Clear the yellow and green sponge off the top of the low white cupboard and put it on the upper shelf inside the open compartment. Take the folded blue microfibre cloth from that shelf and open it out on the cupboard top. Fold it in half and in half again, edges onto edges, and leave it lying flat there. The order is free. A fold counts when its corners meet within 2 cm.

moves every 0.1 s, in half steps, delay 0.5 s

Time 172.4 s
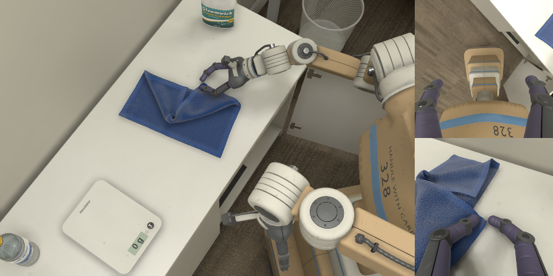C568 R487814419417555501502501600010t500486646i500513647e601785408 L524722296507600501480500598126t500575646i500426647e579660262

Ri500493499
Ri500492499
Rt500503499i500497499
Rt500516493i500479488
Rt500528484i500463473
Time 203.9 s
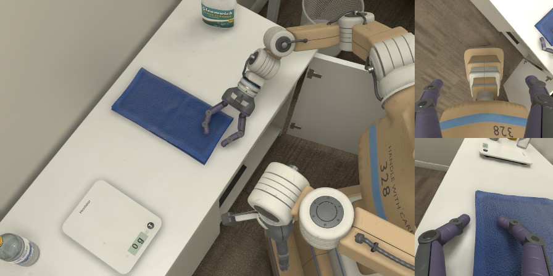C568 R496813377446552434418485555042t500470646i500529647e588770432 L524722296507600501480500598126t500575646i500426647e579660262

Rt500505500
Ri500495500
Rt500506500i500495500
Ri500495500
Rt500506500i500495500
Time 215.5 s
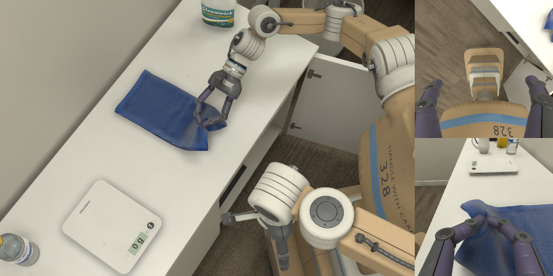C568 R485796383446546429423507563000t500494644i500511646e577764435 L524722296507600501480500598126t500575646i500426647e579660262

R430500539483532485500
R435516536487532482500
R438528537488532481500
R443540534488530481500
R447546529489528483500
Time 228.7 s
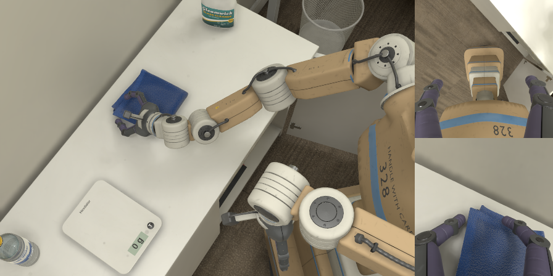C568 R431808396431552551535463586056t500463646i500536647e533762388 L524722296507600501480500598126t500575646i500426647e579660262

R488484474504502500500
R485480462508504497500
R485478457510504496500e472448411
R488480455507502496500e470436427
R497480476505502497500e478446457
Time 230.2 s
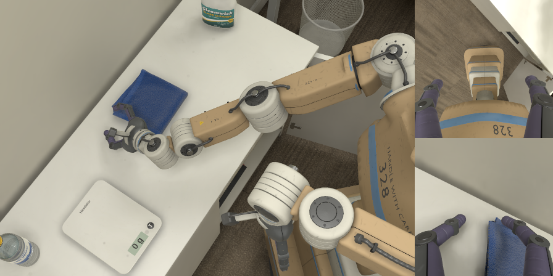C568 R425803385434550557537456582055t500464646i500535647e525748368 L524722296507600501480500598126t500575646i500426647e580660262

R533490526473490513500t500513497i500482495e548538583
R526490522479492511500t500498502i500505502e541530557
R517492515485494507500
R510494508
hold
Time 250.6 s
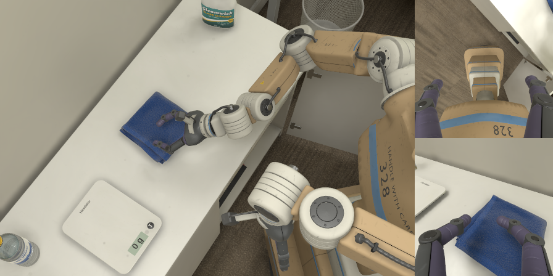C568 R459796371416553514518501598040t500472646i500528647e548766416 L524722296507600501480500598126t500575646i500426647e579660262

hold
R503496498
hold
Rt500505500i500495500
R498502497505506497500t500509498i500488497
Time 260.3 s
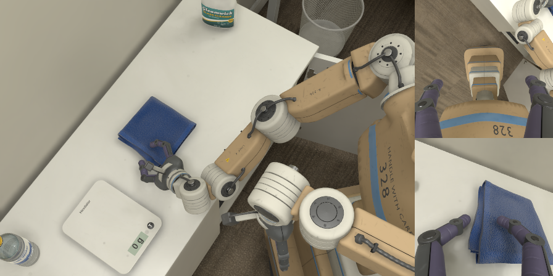C568 R450808362442553563553466578041t500471646i500528647e532760366 L524722296507600501480500598126t500575646i500426647e579660262

R502492499
hold
hold
R515498509494504506500t500505500i500495500
R529502520489508509500
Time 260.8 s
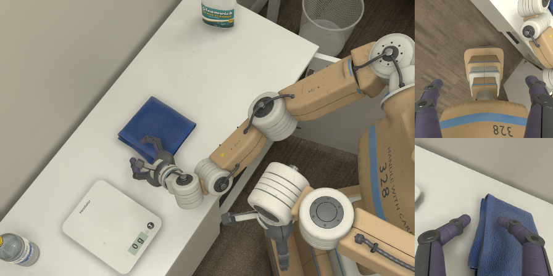C568 R444803363439552560547463580041t500471646i500528647e531758367 L524722296507600501480500598126t500575646i500426647e579660262

R530514521488508507500t500504500i500495500
R524522516490506506500t500503500i500495499
R514526508t500510497i500484495e509512506
R506524501t500504499i500494498
R503514501t500498501i500503501
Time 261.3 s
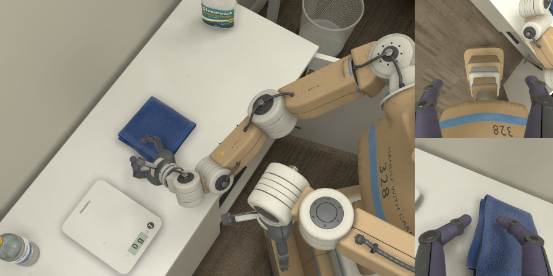C568 R446804364439552559550467580034t500475646i500525647e531760372 L524722296507600501480500598126t500575646i500426647e579660262

hold
Ri500506502
hold
Rt500505500i500496500
R503496498
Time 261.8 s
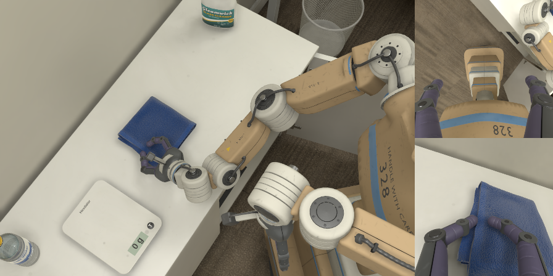C568 R449810366439553559553472580019t500481645i500516645e533763374 L524722296507600501480500598126t500575646i500426647e579660262

Rt500505500i500495500
Rt500505500i500496500
Rt500505500i500496500
Rt500505500i500495500
Rt500505500i500495500
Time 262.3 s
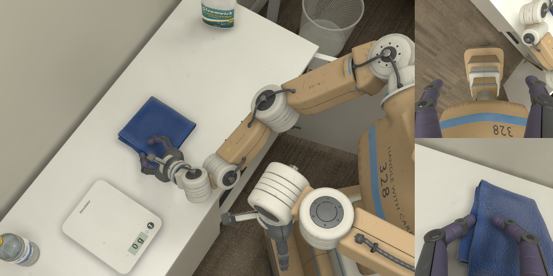C568 R449810366439554559553472580021t500481646i500519646e533763374 L524722296507600501480500598126t500575646i500426647e579660262

Rt500505500i500495500
Rt500505500i500495500
Rt500506500i500494500
Rt500506499i500493499
Rt500507499i500492499
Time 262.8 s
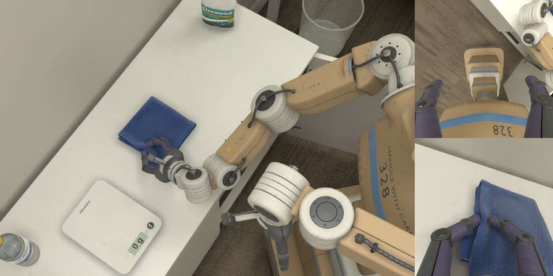C568 R449810366439554559553472580008t500488646i500513647e533763374 L524722296507600501480500598126t500575646i500426647e579660262

Rt500510496i500486494
Rt500523488i500467481
Rt500534477i500453464
Rt500536474i500450459
hold
Ri500450460
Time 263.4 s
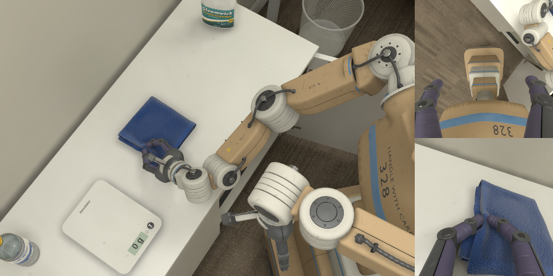C568 R449810366439554559553472580001t500493647i500511648e533763374 L524722296507600501480500598126t500575646i500426647e579660262

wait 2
R508476505498500501500
R513458509497500502500
R516448514497500502500
R519446514498500504500
R521444518498500504500
R522448519497500502500
R524450523497500502500
R525454524
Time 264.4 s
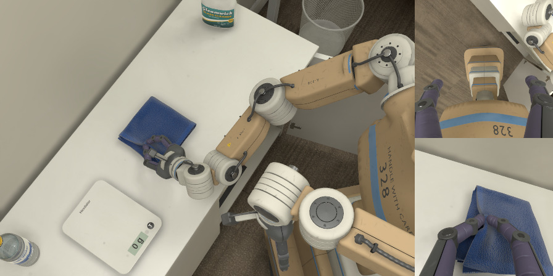C568 R451804368438554557553475581000t500494647i500511648e531761381 L524722296507600501480500598126t500575646i500426647e579660262

R524456523498500501500
R521462518498498501500
R514476510
hold
hold
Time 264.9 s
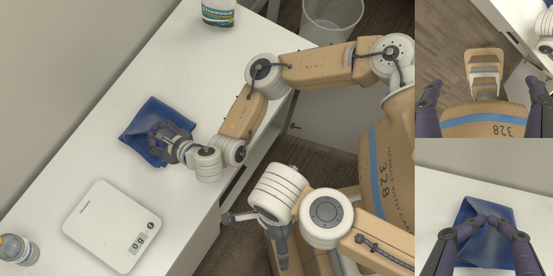C568 R456792374437554555553478582000t500494647i500511648e529754395 L524722296507600501480500598126t500575646i500426647e579660262

hold
hold
hold
hold
hold
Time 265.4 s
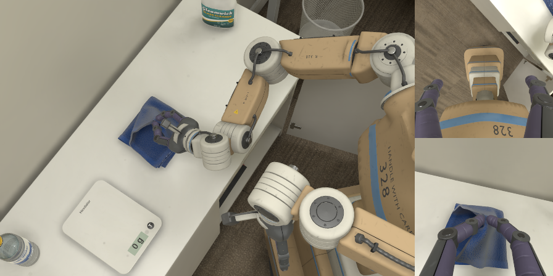C568 R459787376436554554552479583000t500494647i500511648e528750400 L524722296507600501480500598126t500575646i500426647e579660262

hold
R491510489498502501500
R480524480497502502500
R476530473497502502500
R473532472498502504500
R475532476496500505500
R479534478495500503500
R482534483493502504500
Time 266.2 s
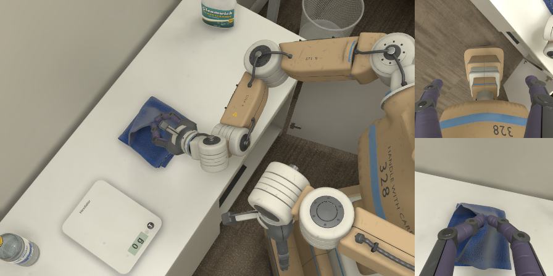C568 R456790374436555554553480582000t500494647i500511648e528753396 L524722296507600501480500598126t500575646i500426647e579660262

R483532485493502507500
R488532489493500507500
R490530492490502506500
R494526494490502506500
R498520494491502508500
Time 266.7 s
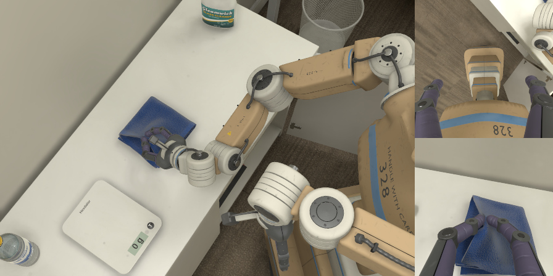C568 R449800369436555553555485582000t500494647i500511648e531760384 L524722296507600501480500598126t500575646i500426647e579660262

R501510497
R502500499497500502500
hold
R503496498
hold
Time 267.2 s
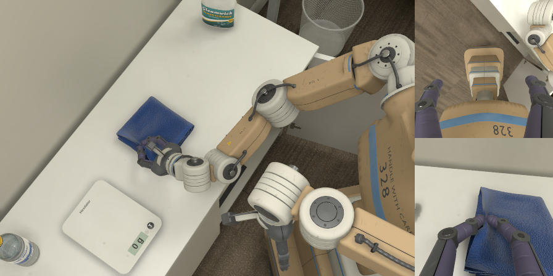C568 R446808367434556550558495581000t500494647i500511648e534765378 L524722296507600501480500598126t500575646i500426647e579660262

R509494499494500506500
R512494500488500510500
R513494501484500512500
R510492501486500511500
R509494499
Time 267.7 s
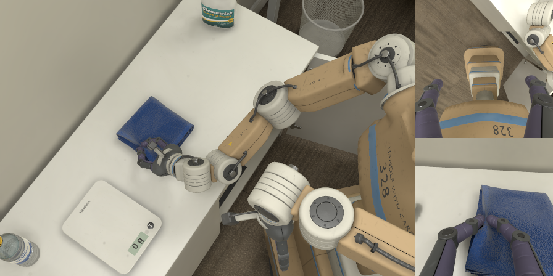C568 R446809366433556549558497581000t500494647i500511648e535765378 L524722296507600501480500598126t500575646i500426647e579660262

hold
R503496498500500500500
hold
Rt500534476i500451461
Rt500522485i500463475
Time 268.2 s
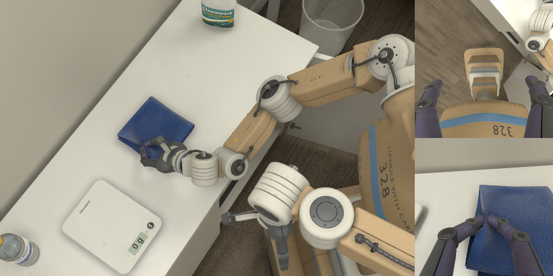C568 R448808367429555543557511581000t500494647i500511648e537767383 L524722296507600501480500598126t500575646i500426647e579660262

Rt500497496i500493493
Rt500478499i500516498
Rt500476500i500522499
Rt500479501i500523501
Rt500492500i500511501
Rt500499500i500502500
Rt500502500
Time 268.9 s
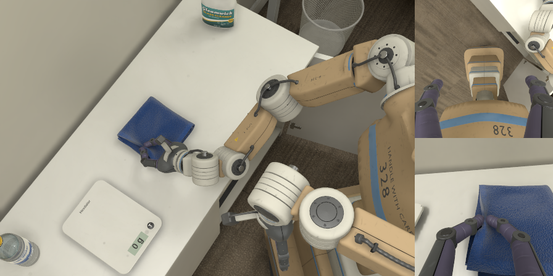C568 R448808366429555543557511581003t500490645i500510646e537767383 L524722296507600501480500598126t500575646i500426647e579660262

R503494501i500499500
R503492501
R502488499
R503484498
R504484495505500497500
R505486490512498493500
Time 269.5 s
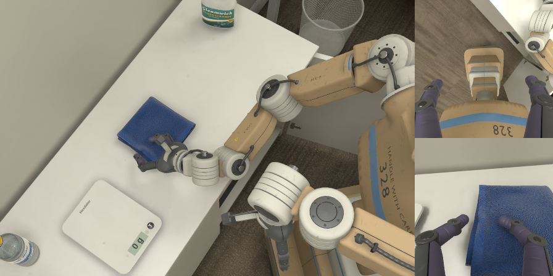C568 R448808366429555543557511581045t500469646i500530646e537767384 L524722296507600501480500598126t500575646i500426647e579660262

R506484484520496487500
R509482480527496483500
R508480479529496482500
R509482480526496481500
R508484486519496485500
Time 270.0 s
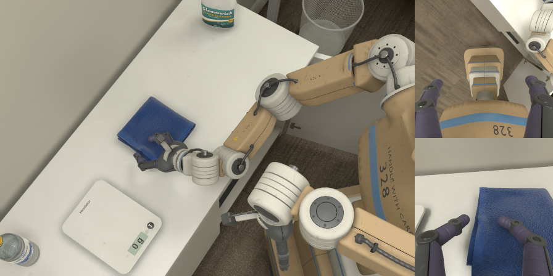C568 R448806366430555544557508582044t500469646i500530646e535766383 L524722296507600501480500598126t500575646i500426647e579660262

R505488490512498493500
R504492495
R504494495502500499500
hold
R503496501
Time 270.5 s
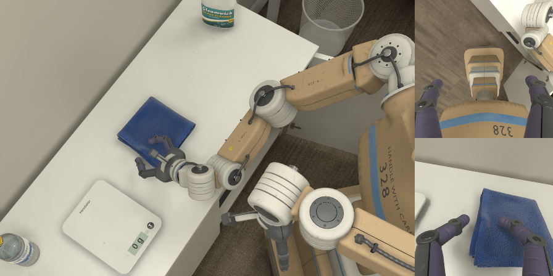C568 R450802361436554554553481582044t500469646i500530646e531761375 L524722296507600501480500598126t500575646i500426647e579660262

hold
hold
hold
hold
hold
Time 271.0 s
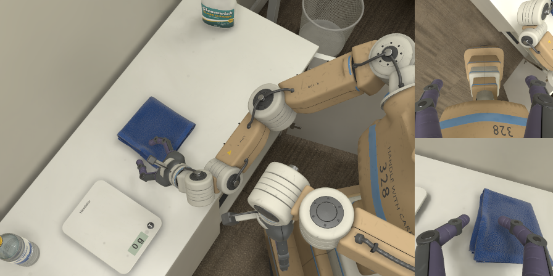C568 R450802361437554556552476582044t500469646i500530646e531760374 L524722296507600501480500598126t500575646i500426647e579660262

R516496511497496502500t500511500i500489500
R531494523493492504500e500502571
R544494536492490505500t500511500i500489500
R550492542489488505500t500503499i500496499
R552492541489488505500t500513495i500480492
R555492541489486505500t500503499i500495499
R553494540489488505500t500513495i500481492
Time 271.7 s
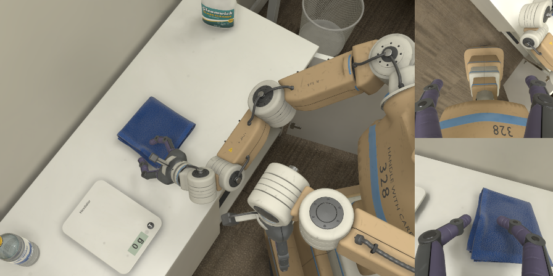C568 R453801363435554553550479584029t500477646i500523646e531760381 L524722296507600501480500598126t500575646i500426647e579660262

R555494541489488505500t500496503i500506504
R552492541490488506500t500505499i500492498
R551492539490488506500t500493504i500509505
R544494532490490504500t500496502i500507503
R532496520494494502500
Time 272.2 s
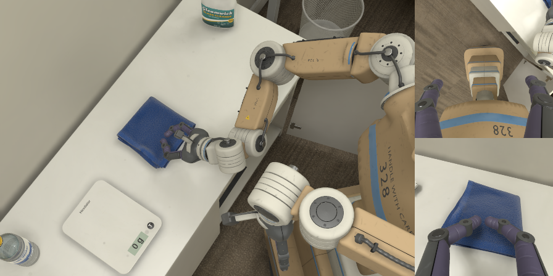C568 R466801374427556539541490591003t500489643i500508642e534755406 L524722296507600501480500598126t500575646i500426647e579660262

R520496509
R510496501
R506496498500500500500
hold
hold
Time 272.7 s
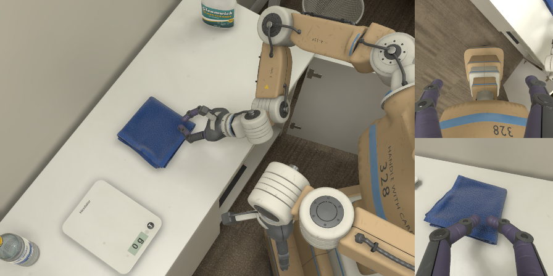C568 R476800383421556527532500595011t500485646i500513646e538745422 L524722296507600501480500598126t500575646i500426647e579660262

hold
hold
hold
R507496496
hold
hold
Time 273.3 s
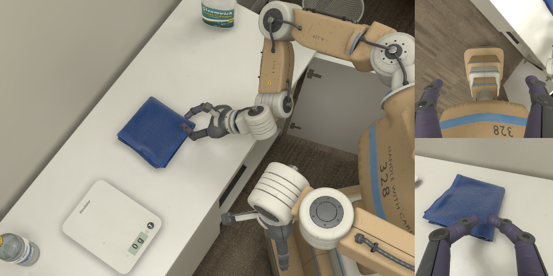C568 R477800383421556526532500595013t500485646i500514646e538744423 L524722296507600501480500598126t500575646i500426647e579660262

hold
R504500500508500497500
R504504502516500495500
R502508503525500494500
R502510506530500491500
R503510508533500489500
R503512508533500489500
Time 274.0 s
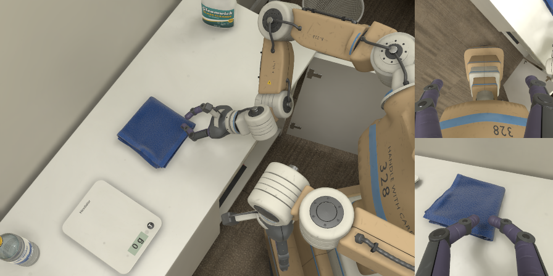C568 R477800383421556526532500595013t500485646i500514646e537744422 L524722296507600501480500598126t500575646i500426647e579660262

R503514505528500492500
R502518503517500494500
R503518501510500496500
R504516500
hold
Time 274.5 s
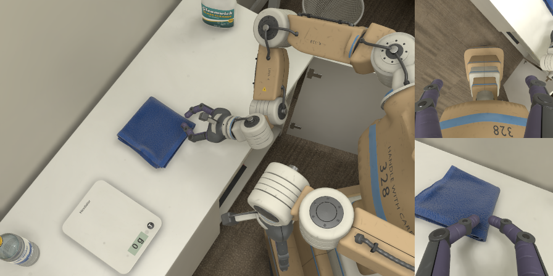C568 R477803385426554540530474592013t500485646i500514646e533745416 L524722296507600501480500598126t500575646i500426647e579660262

hold
hold
hold
R502498499
hold
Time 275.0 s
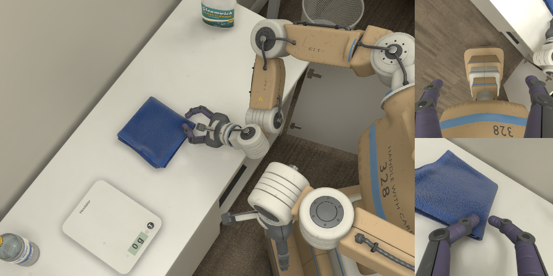C568 R477808386428551546529462588013t500485646i500514646e533748413 L524722296507600501480500598126t500575646i500426647e579660262

R503496501
hold
R502496499
hold
hold
R506496501
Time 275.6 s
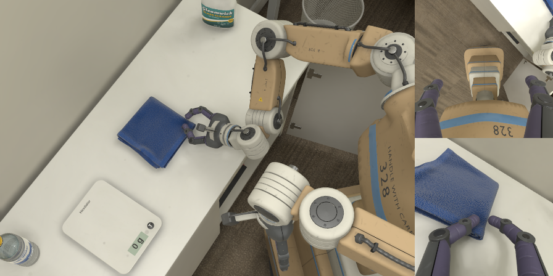C568 R476808386428552546529462588013t500485646i500514646e533748413 L524722296507600501480500598126t500575646i500426647e579660262

R508496505
R509496506
R509496504
hold
hold
hold
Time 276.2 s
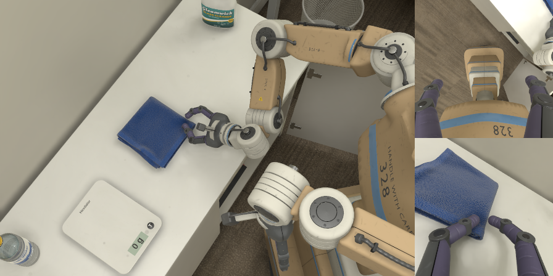C568 R477808387428552546529462588013t500485646i500514646e533748414 L524722296507600501480500598126t500575646i500426647e579660262

R501496497
R498496494
R497496492
R497496492
R498496494
R498496494
R500496496
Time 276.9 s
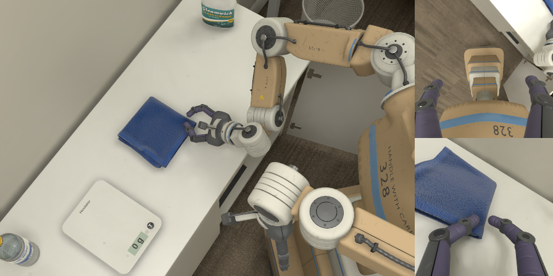C568 R477808387428552546529462588013t500485646i500514646e533748414 L524722296507600501480500598126t500575646i500426647e579660262

hold
hold
R502500499
R503502501
R506500501
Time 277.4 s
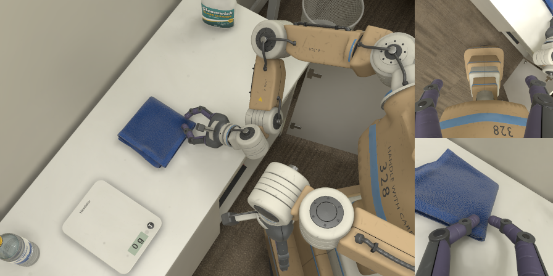C568 R476808386428552546529462588013t500485646i500514646e533749413 L524722296507600501480500598126t500575646i500426647e579660262

R509498504
R509496504
R508496505t500499500
hold
hold
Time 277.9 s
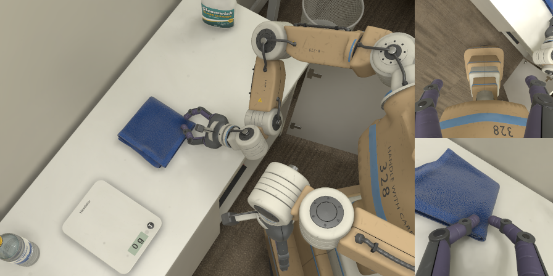C568 R476809386428552546529462588013t500485646i500514646e533749413 L524722296507600501480500598126t500575646i500426647e579660262

hold
R503478498t500486500i500513500
R501460494500502500500t500483500i500514500
R487456480497506502500i500511500
R469466463495510503500t500497500
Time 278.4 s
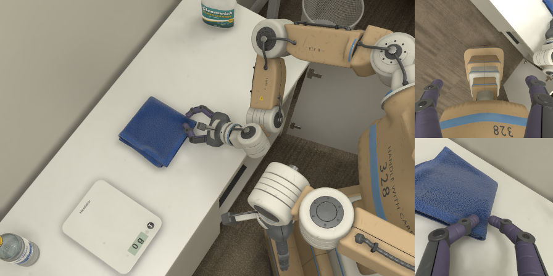C568 R477809387428552546529463588014t500484646i500514646e533748414 L524722296507600501480500598126t500575646i500426647e579660262

R454480446493514504500t500502500
R450492439493514504500t500503500
R447496434492516505500
R448496436492516505500
R449498438492514505500
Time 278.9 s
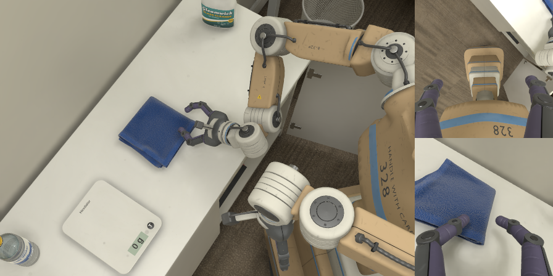C568 R473802383429552547533465588042t500468646i500527646e532748411 L524722296507600501480500598126t500575646i500426647e579660262

R451498441493514504500
R463498453493510504500
R476498466495506503500
R489496483
hold
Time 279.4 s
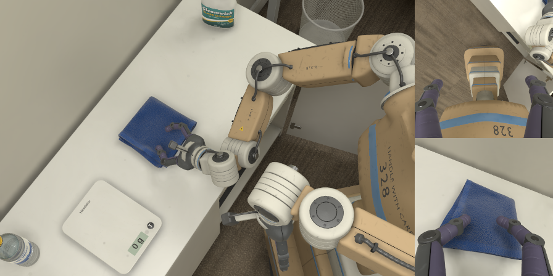C568 R459801367435553554547472584040t500471646i500528647e530758389 L524722296507600501480500598126t500575646i500426647e579660262

hold
hold
R500510500500504500500t500503499i500495499
R499524498500508500500t500514496i500479494
R501528497t500505499i500493498
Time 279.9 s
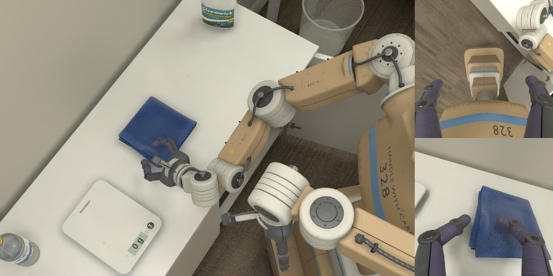C568 R453802360437554556552476582040t500471646i500528647e531760376 L524722296507600501480500598126t500575646i500426647e579660262

R503524498t500515495i500479492
R504520500t500495502i500509503
R504518500t500494503
R503510501
hold
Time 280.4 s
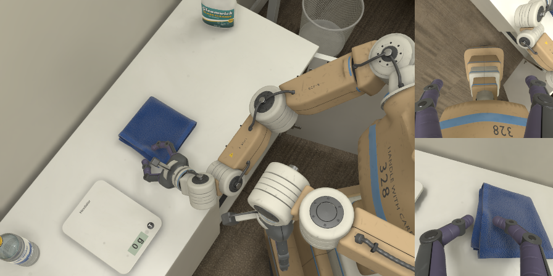C568 R452806360439554558555476580018t500480644i500515643e533761371 L524722296507600501480500598126t500575646i500426647e579660262

hold
hold
hold
hold
R502494499
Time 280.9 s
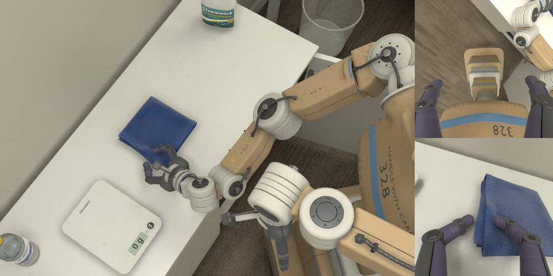C568 R452811360439554558555476580031t500476646i500523646e534763370 L524722296507600501480500598126t500575646i500426647e579660262

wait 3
Rt500505500i500496501
hold
Rt500505500i500495500
Rt500505500i500494500
Rt500505500i500494500
Rt500505500i500494500
Rt500505500i500494500
Rt500505500i500494500
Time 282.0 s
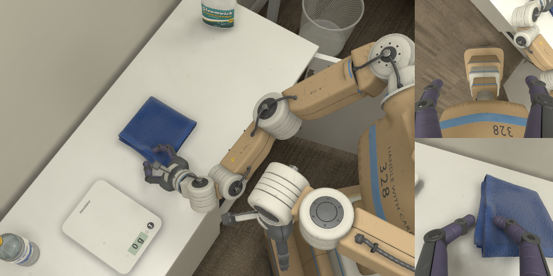C568 R452811360439554558554476580024t500480646i500521647e534763370 L524722296507600501480500598126t500575646i500426647e579660262

Rt500505500i500494500
Rt500506500i500493499
Rt500506500i500493499
Rt500506500i500492499
Rt500507499i500496499
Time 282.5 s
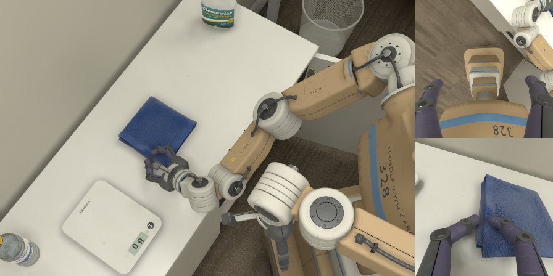C568 R452811360439554558554476580009t500487646i500513647e534763370 L524722296507600501480500598126t500575646i500426647e579660262

Rt500510496i500486494
Rt500523487i500467480
Rt500533477i500453464
Rt500535474i500450458
Ri500450459
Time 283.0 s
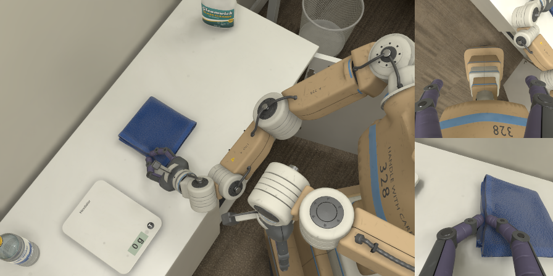C568 R452811360439554558554476580001t500493648i500510649e534763370 L524722296507600501480500598126t500575646i500426647e579660262

hold
Rt500530478i500453461
hold
R504492502
R505478504498500501500
R507466507498500504500
R510462508496502505500
R509464506497502502500
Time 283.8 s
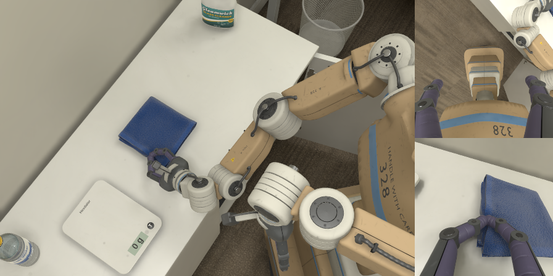C568 R452810360439554558554476580000t500499645i500507647e534763370 L524722296507600501480500598126t500575646i500426647e579660262

R505474504
R504490502500500500500
Rt500522485i500461472
R503496498
Rt500523484i500459470
